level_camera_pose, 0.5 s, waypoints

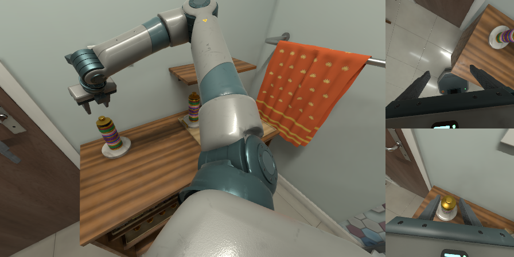R -403 325 503, -49 76 42, 65 0 76, 60. L -490 298 156, 0 100 0, 40 0 92, 128. Base. Head -66 41. Camera 604, 0 66 75, 100 0 0
R399581376451576542565500576060 L377574289500600500540500592128 B500500500 E500500

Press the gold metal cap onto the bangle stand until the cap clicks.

R406570370451576542565500576060 L377575289
